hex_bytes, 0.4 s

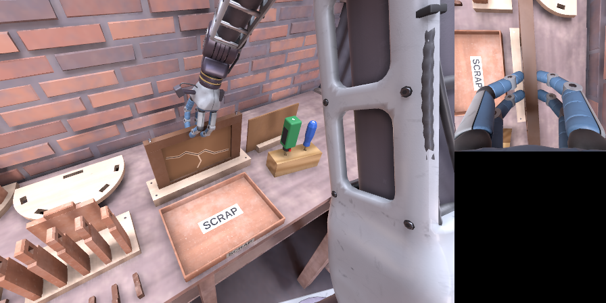R -96 363 517, -33 94 -3, -47 -14 87, 18, tips 19 -17 146, 18 17 147, -18 18 146, -18 -18 146. Base. Head -12 41. Camera 581, 0 66 75, 100 0 0

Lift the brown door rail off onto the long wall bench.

800800800800800800FFA8008AB7B780070D7888006F278580090C786800800800800800
